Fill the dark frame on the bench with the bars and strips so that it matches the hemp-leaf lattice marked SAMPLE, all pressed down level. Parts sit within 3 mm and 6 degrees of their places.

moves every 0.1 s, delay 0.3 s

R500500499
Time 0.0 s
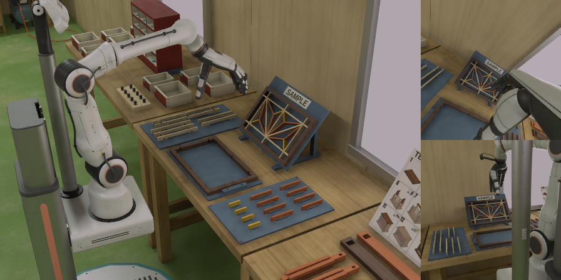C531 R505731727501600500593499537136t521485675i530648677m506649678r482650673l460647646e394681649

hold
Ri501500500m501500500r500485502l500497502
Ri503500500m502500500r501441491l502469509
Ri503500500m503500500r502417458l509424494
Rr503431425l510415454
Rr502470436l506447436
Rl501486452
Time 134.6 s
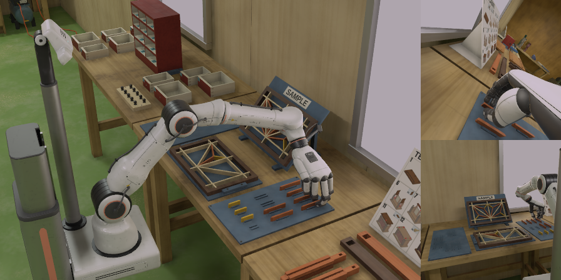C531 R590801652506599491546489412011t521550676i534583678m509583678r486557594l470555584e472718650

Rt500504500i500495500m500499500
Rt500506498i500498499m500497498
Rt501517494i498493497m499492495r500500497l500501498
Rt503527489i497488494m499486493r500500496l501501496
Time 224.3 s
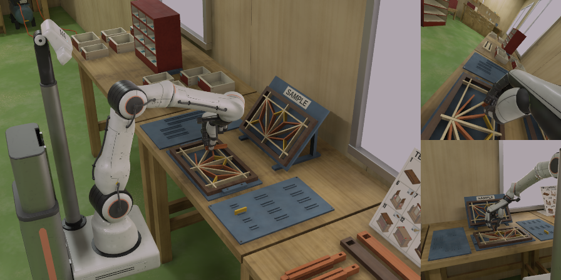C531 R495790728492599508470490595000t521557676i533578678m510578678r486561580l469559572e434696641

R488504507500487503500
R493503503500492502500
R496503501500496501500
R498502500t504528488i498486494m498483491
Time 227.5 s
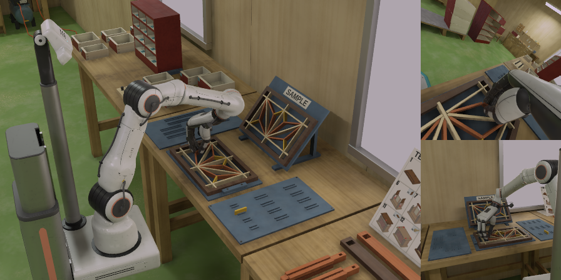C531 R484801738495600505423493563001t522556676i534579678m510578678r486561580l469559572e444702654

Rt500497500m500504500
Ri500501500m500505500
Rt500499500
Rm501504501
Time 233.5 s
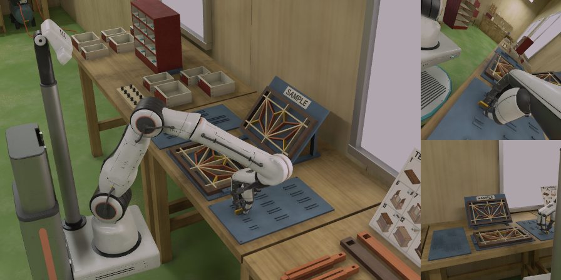C531 R524802643497600509454490588003t521553677i534577679m509577679r486557594l470555584e452702623

Rm498484491r500500496
R499498499r500501496l501501497
R499497500r500501496l500501497
R500492500
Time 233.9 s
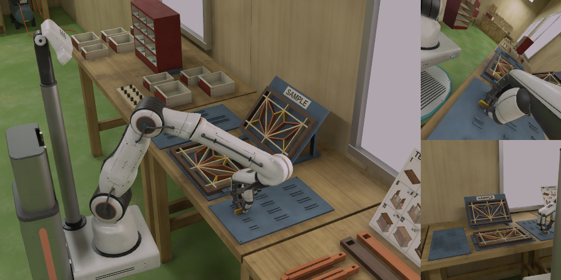C531 R524802643497600509454490588000t521556676i533577678m510578678r486557588l470556580e452702623

R500485500m499485492r500501496l500501497
R496481507500502500500
R489480519501505500500r499501497l500501498
R481483534501508499500
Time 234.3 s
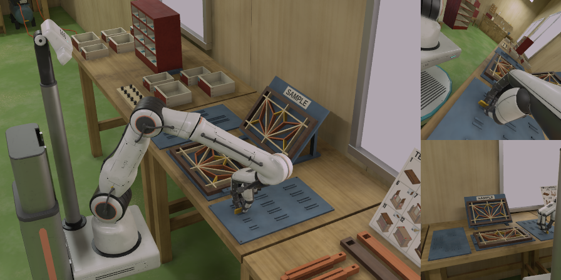C531 R523801643497600509453490588000t521556676i533577678m508577678r486558584l470558576e452701623

R474489547501512498500r499502499l500501499
R469493556501514497500
R467495558501514497500
R468496557502514497500
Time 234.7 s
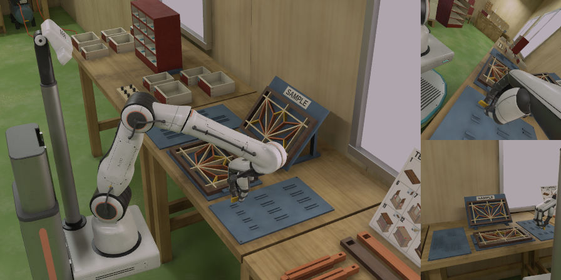C531 R520793651498599510460490591000t521556676i533578678m507577678r486559580l469559573e443698625

R469497557503515497500
R469498557502515496500
R468499557502514496500
R468499557503514496500
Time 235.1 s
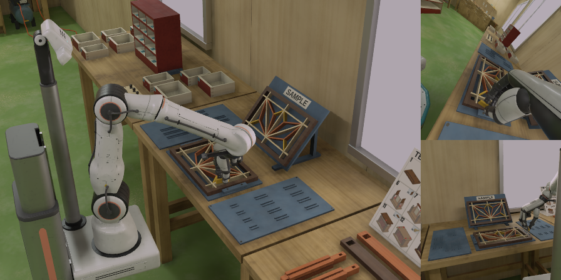C531 R507791676503599510480491598000t521556676i533578678m507577678r485560580l469560572e421693629

R470499554503514497500
R472500550503513497500
R474501546502511497500
R477501542502510497500
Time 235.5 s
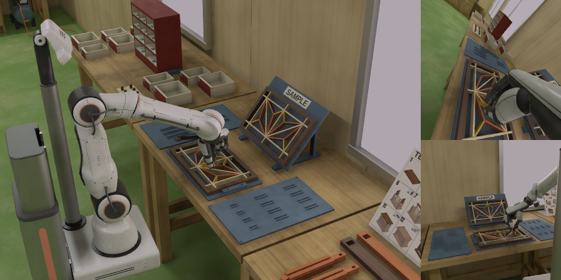C531 R495791698508599508499492600000t521556676i533578678m507577678r485560580l469560572e405693624

R480502538502509497500
R482503533502508498500t503528488i497485494r500501499
R486503525502506498500
R490502517502504498500
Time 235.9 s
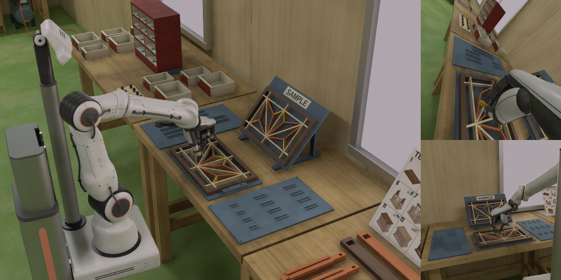C531 R483791722514599506519491598000t521556676i533578678m507577678r485560580l469560572e403694618

R494502511502502499500
R496503507
R497503504501501500500
R498502501
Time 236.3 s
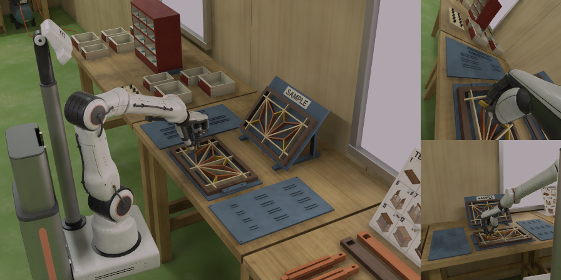C531 R477793733517598505528490595000t521556676i533578678m507577678r486561579l469560572e407693619

R499501500
hold
hold
hold
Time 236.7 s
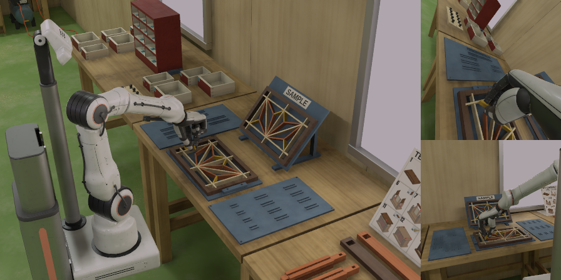C531 R476794735517598506530489595000t521556676i533578678m507577678r486561579l469560572e408693620

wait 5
R501500499
hold
hold
R501504499497500500500t503527489m500485492
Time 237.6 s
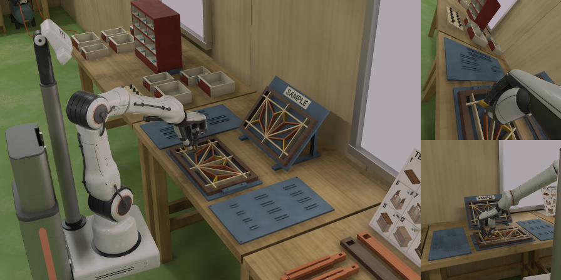C531 R476794736517598506530489595000t521556676i533578678m507577678r486561579l469560572e408693620

R501508499495500501500
R501507500
R501503500
R499501499
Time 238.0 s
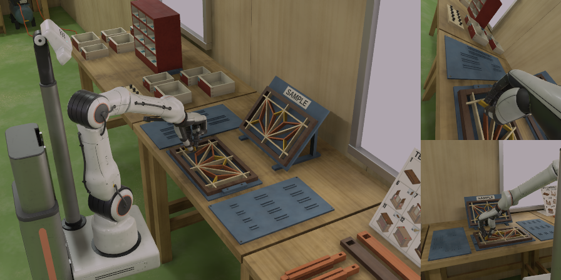C531 R476796735517599504530491595000t521556676i533577678m508577678r486561579l469560572e409693621

R498500499500500501500
R498500500501500502500
R499500500501500503500
R500501499502500505500
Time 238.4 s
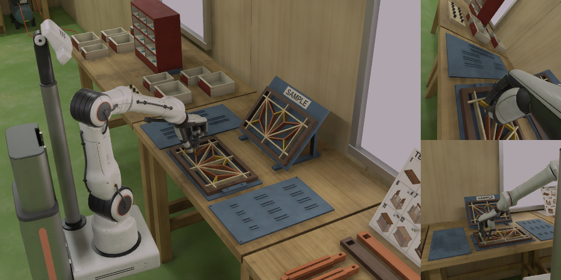C531 R476798735516599502530493595000t521556676i533577678m508577678r486561579l469560572e410693623

R502502498503500508500
R503503498502500508500
R503502498502500506500
hold
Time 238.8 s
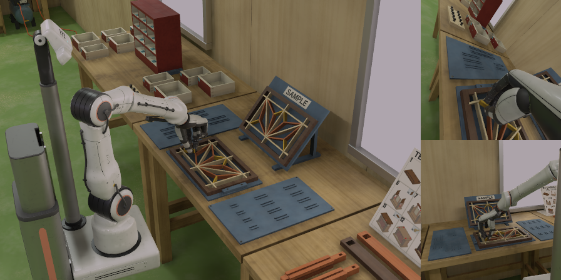C531 R475798736510599504530493595000t521556676i533578678m508577678r486561579l469560572e410693623

hold
hold
R500499499500500500500
hold
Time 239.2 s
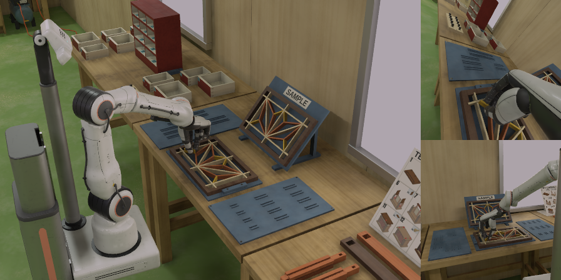C531 R476798735503600507531493595000t521556676i533577678m508577677r486561579l469560572e411693625

hold
hold
Rt502523491i498487495m500488494
Rt501510497i499494498m500495498
Rt500499500i500501500m499500500
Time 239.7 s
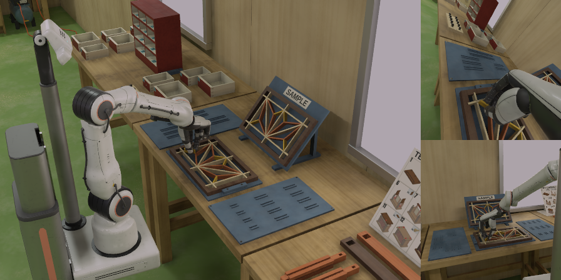C531 R476798735503600507531493595000t521556676i533577678m508577677r486561579l469560572e411693625

Rt500499500m499501500
Rt500499500i500502500m500502500
Rt500499500i500502500m500503500
Rt500498500i500503500m500503500
